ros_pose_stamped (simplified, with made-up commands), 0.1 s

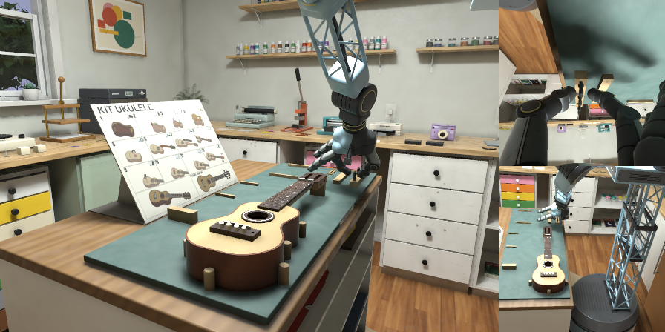R 397 -143 65, 6 -58 -81, 100 1 6, 19, tips 0 -22 176, 30 125 157, 0 20 178, -30 125 157. Base. Camera 197 908 307, 46 -86 -22, -88 -47 1
pose: {position: {x: 0.3967, y: -0.1432, z: 0.0654}, orientation: {x: 0.677, y: 0.669, z: -0.195, w: 0.240}}
gripper: {position: 0.0187}
thumb: {thumb_x: 0.0000, thumb_y: -0.0221, thumb_z: 0.1761}
index: {index_x: 0.0303, index_y: 0.1246, index_z: 0.1568}
middle: {middle_x: 0.0000, middle_y: 0.0199, middle_z: 0.1781}
ring: {ring_x: -0.0303, ring_y: 0.1250, ring_z: 0.1566}
base: {forward: 0.0000, left: 0.0000, turn_left: 0.000}

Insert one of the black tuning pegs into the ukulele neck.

pose: {position: {x: 0.3969, y: -0.1430, z: 0.0653}, orientation: {x: 0.677, y: 0.669, z: -0.195, w: 0.240}}
gripper: {position: 0.0109}
thumb: {thumb_x: 0.0000, thumb_y: -0.0161, thumb_z: 0.1761}
index: {index_x: 0.0303, index_y: 0.1247, index_z: 0.1574}
middle: {middle_x: 0.0000, middle_y: 0.0149, middle_z: 0.1781}
ring: {ring_x: -0.0303, ring_y: 0.1251, ring_z: 0.1563}
base: {forward: 0.0000, left: 0.0001, turn_left: 0.000}
